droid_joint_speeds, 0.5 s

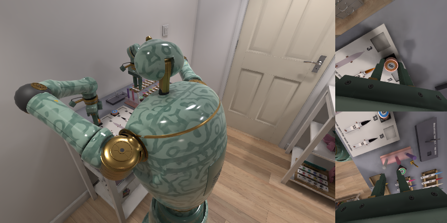R joints 110 51 -76 108 151 -135 27, 489 -241 143, 0 0 -100, 99 -11 0, 30. L joints 129 14 -120 92 138 -81 139, 527 54 44, 0 0 -100, 76 -65 -1, 36. Torso joints 207. Base. Camera -169 420 625, 44 -68 -59, -82 -57 3

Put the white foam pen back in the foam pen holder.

[-0.30, 0.10, 0.11, -0.26, -0.35, 0.09, -0.05, 0.54, 0.00, 0.00, 0.00, 0.01, 0.00, 0.00, 0.00, 0.80, -0.001, 0.000, 0.000, 0.000]
